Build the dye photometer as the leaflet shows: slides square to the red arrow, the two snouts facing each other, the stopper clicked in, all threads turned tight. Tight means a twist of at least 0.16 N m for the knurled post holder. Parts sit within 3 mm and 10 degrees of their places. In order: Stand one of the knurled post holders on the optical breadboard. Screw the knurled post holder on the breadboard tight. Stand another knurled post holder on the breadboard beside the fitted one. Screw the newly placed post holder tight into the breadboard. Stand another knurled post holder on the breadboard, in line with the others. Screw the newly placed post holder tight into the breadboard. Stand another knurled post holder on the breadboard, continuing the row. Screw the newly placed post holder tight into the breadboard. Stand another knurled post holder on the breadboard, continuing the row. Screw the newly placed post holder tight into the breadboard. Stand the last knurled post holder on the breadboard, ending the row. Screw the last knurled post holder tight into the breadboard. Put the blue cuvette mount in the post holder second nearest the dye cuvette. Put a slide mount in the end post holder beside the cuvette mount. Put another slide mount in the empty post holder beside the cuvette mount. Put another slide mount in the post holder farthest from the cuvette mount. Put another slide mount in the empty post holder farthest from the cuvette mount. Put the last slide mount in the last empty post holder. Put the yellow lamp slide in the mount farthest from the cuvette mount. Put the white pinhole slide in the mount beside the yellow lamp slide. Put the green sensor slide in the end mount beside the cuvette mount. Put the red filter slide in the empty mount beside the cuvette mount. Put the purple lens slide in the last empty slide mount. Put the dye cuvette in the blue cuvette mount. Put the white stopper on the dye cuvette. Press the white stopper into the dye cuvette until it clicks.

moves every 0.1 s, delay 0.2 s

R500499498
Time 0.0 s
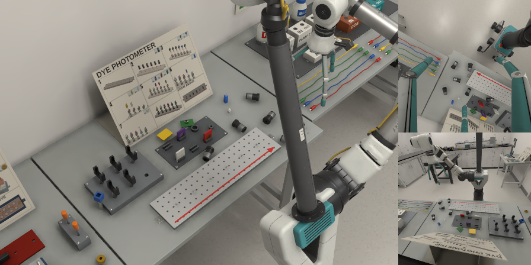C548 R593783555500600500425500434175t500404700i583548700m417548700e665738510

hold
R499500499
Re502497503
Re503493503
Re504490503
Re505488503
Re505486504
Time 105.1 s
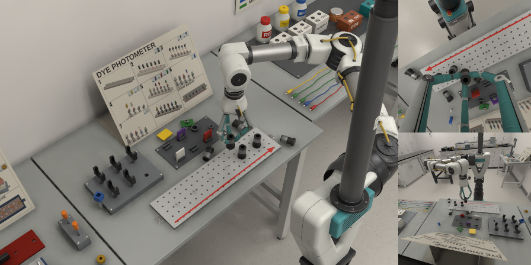C548 R525820524500600500401500511018t500486699i515509699m487508699e607753555

R499540495
R500530497
hold
R500506499500500500500
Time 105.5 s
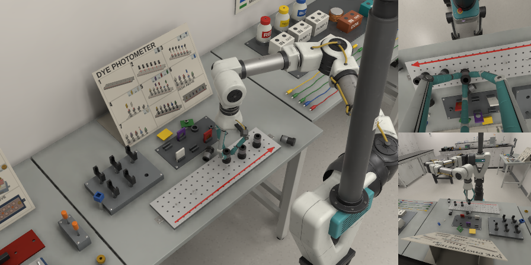C548 R524832520500600500400500494018t500486699i515509699m487508699e605759555

hold
hold
hold
R500499499500498501500
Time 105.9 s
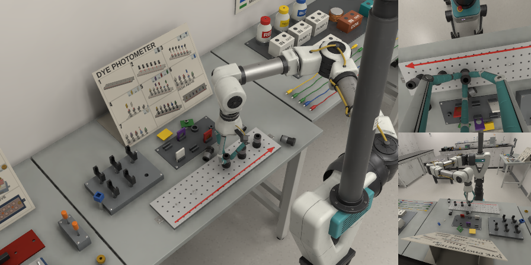C548 R524835520500600500400500494018t500486699i515509699m487508699e605760556

R501500499501497502500
R502501499501495503500
R503502499501495503500i481489492m517492493
R502503499
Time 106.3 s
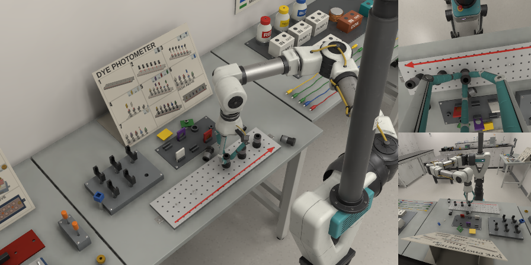C548 R524835520498600500400498491018t500486699i515509699m487508699e606760556

R501504499500498501500
R500504499
R500504499
R500504499
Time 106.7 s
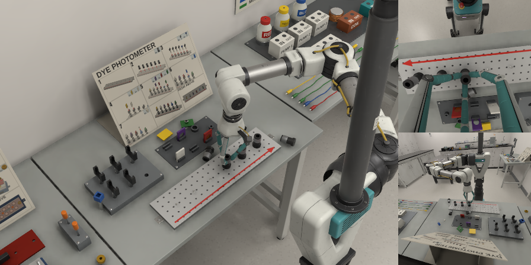C548 R524837520496600500401496488018t500486699i515509699m487509699e608761556

R500504498t501511497
hold
hold
hold
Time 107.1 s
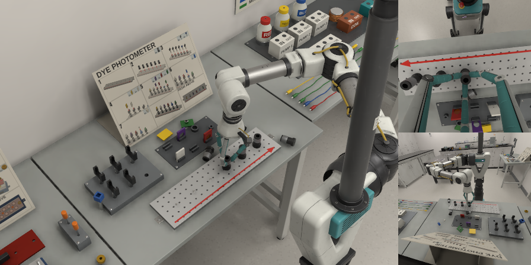C548 R524838520496600500401496488019t500486699i515509699m487509699e608762556

R500500498500522500500
R500500498500544499500
R499500497500562499500e495498499
R499500497500569498500
R498500497499571498500
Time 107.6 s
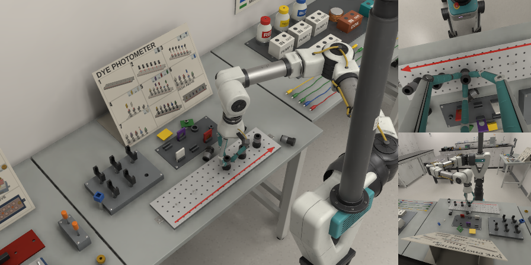C548 R524838520497600501401497514019t500486699i516508699m488509699e607762556

R498500498499572499500t501512496i480491492m515491494
R498500499499572499500
R498500499499573500500e500500500
R498500499499573500500
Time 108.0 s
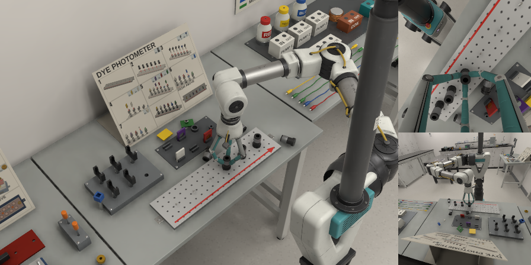C548 R524838519499600501438499578018t500486699i515508699m487508699e605761555

R499500500500573500500
R499500500500573500500
R499500500501573500500
R499500500501573500500e501499500
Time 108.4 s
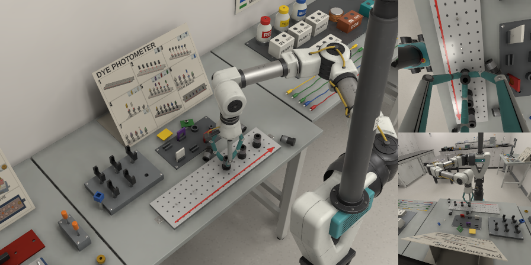C548 R524838519500600500511500599018t500485699i515508699m487508699e605761556

R500500500501573500500
R500500500501573500500
R500500500500573500500
R500500500500572499500t501512496i480492492e501499500
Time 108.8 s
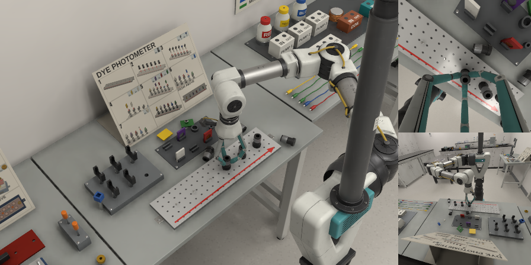C548 R524838519500600500578500562018t500485699i515508699m487508699e605761555

R501500500500572499500
R501500500500572499500
R501500500501572500500
R501500499501572500500
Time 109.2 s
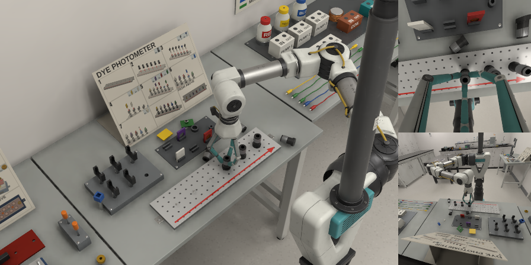C548 R523838519500600500599500489018t500485699i515508699m487508699e605761555

R501500499501572499500e503499501
R501500499500573499500
R501500499500573499500
R501500498500573500500
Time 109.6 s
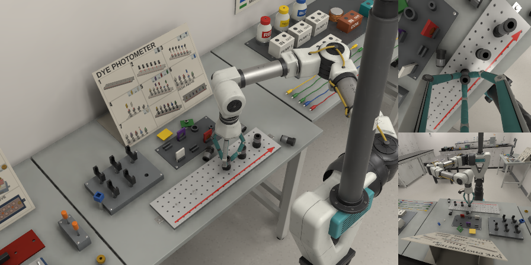C548 R523838520500600500563500422018t500485699i514508699m486508699e605760555

R501500498500572500500e502498500
R501499498500572500500
R501499498500572499500
R501499498500572499500
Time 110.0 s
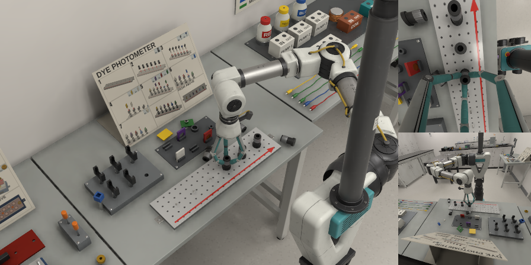C548 R524838520500600500489500401018t500485699i514509699m486508699e605760555

R500499498500569499500
R500499497500550500500
R500499498500529500500
Rt501512496i481490492
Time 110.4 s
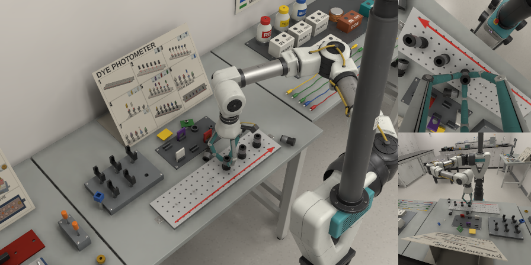C548 R524838520500600500423500436019t500486699i514509699m486508699e605760555

hold
hold
hold
R499500498500499500500t501509498i486493495m512494496
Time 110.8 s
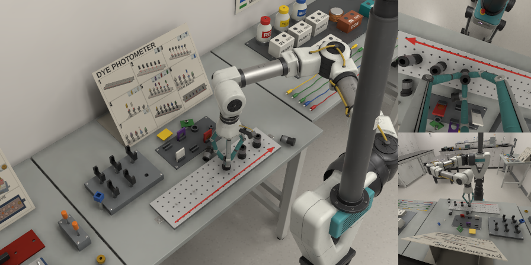C548 R524838520500600500413500450018t500486699i514508699m486508699e605760555

R499500498500498500500t500503499i495498499m504498499
R500500498500496500500t500499500i501500500m499500500
R500500498500490500500i501501500m499501500
R500500498500471500500t500499500i501501500m499501500e503499501
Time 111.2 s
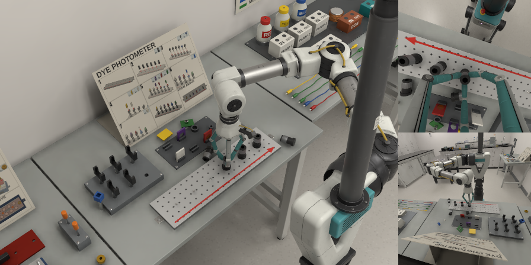C548 R524838520500600500414500449021t500484699i515509699m485508699e605760555

R500499498500451500500t500498500i502501500m499502500
R500499498500435500500t500494500i504502500m496503500
R500498499500428500500i504502500m496503500
R500499499500425501500t500496500i502501500m497502500
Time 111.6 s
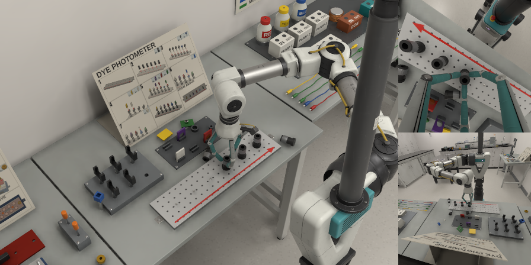C548 R524838519500600500443500418027t500481699i518510699m483510699e605760555

R500499499500424501500e503501500
R500499499500424500500
R500499499500423500500
R499499499500423500500
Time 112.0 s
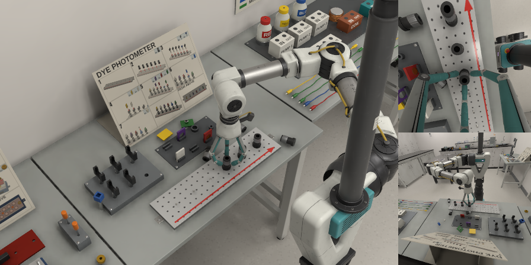C548 R524838520500600500521500402034t500477700i520511699m480512699e605760555

R499499499500423500500
R500499499500424501500e501500500
R500499498500424501500
R500499498500424500500
